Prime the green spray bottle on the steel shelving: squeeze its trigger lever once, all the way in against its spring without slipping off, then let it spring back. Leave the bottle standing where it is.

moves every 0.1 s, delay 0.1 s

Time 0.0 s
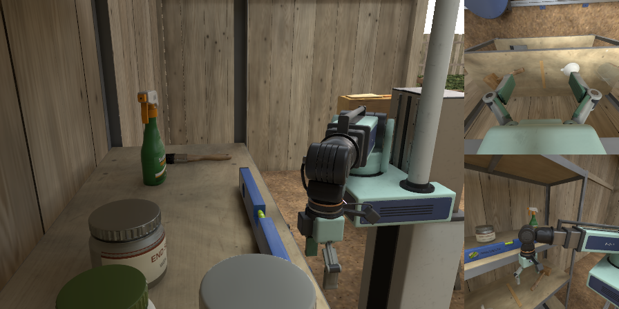C517 R544609399500600500511500401096e555554422

hold
B500495500
B500482500
B500466500
B500454500
B500448500
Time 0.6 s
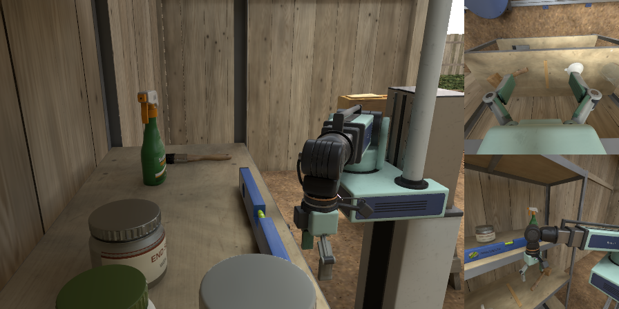C517 R542609409500600500511500401096e554554429

B500450500
B500459500
B500474500
hold
hold
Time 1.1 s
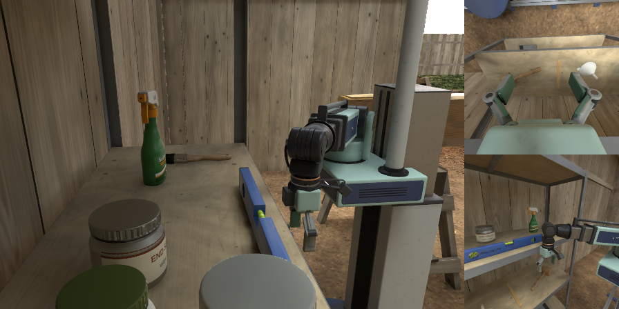C517 R540608430500600500511500401096e551554452

hold
hold
hold
hold
R500491502500500503500
R499480505500501507500
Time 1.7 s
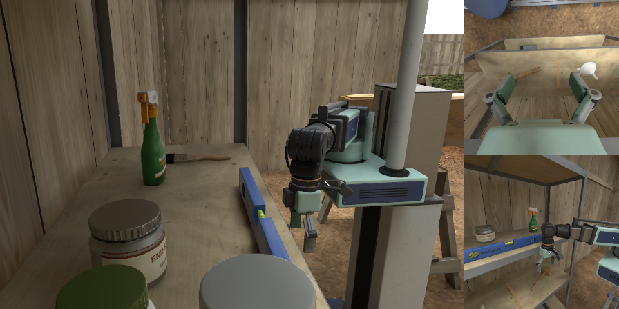C517 R540609429500600500511500401096e551554451

R498466509500501512500
R496456512500502516500
R494447514499502519500
R491441515499503522500
R486437516499503523500
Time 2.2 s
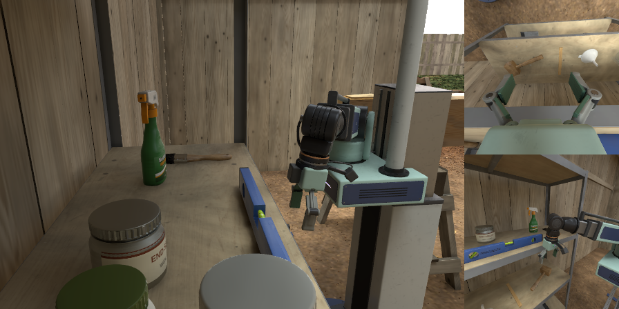C517 R539592433480598500508501400096e561540457

R481437517500503524500
R475439516500503524500
R469443515500503524500
R462448515500503524500
R456453514500502524500
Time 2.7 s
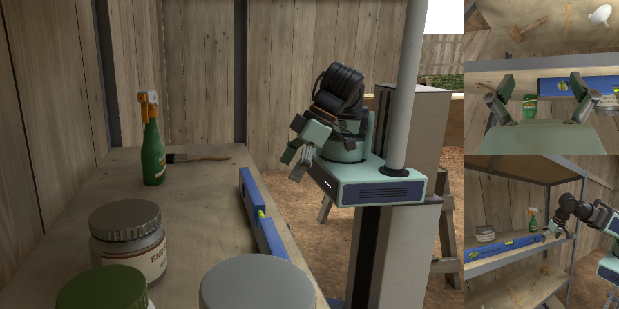C517 R529566440448585500503502400096e567526462

R450458513500502525500
R446463512500502525500
R442468511500503525500
R439472510500503524500
R436477509499503524500
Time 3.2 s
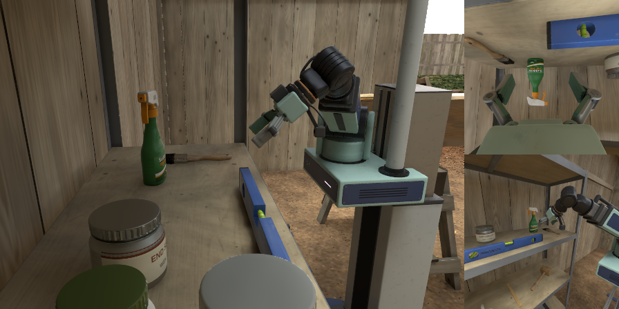C517 R510550445424565502500502400096e562524465

R436480508499502524500
R439485507500502523500
R446488506500502520500
R455492505500502516500
R465495504500501513500
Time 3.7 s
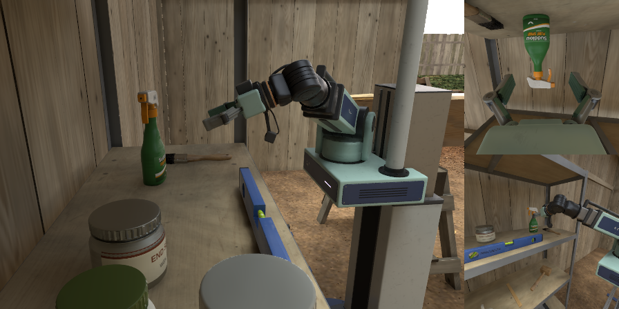C517 R484542449407537505495501400096e549530466

R479498502
R490499501500500504500
hold
hold
hold
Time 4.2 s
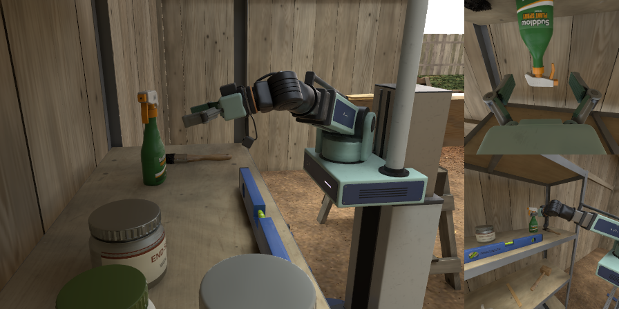C517 R475541450404526506494500400096e543533466

R487502500
R473504500
R457506501
R450506501
R451504502
R457503502
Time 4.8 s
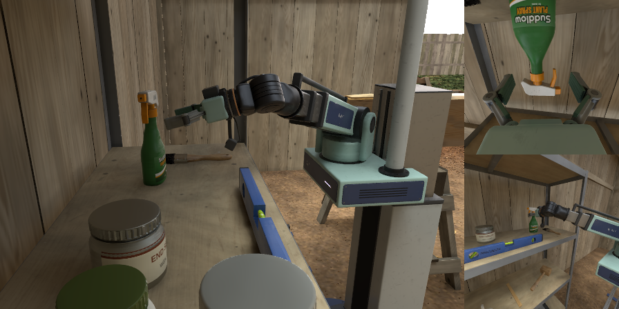C517 R463542450404526506494500400096e533534465

R468501501
R479500501
R489500501
hold
R499500500
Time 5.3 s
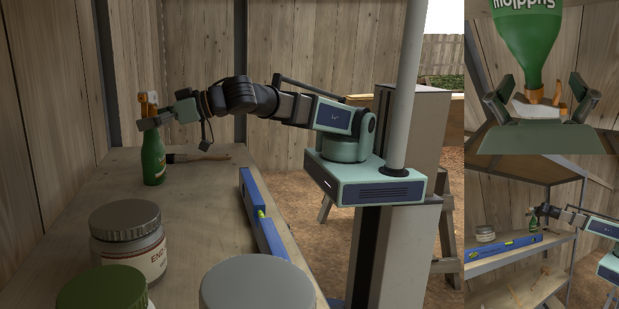C517 R449543451404526506494500400096e521534465

hold
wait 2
R500500500500500500460
R500500500500500500460
R500500500500500500460
R500500500500500500460
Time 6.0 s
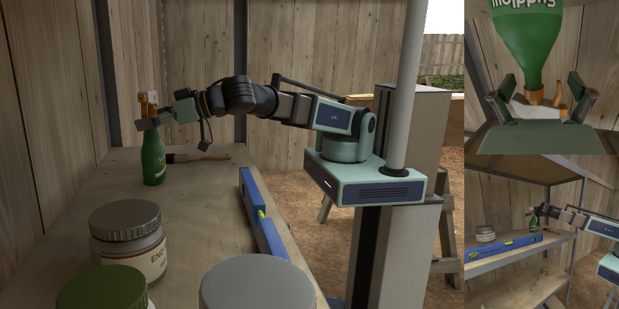C517 R449543451404526506494500400084e520535465

R500500500500500500465
hold
hold
hold
hold
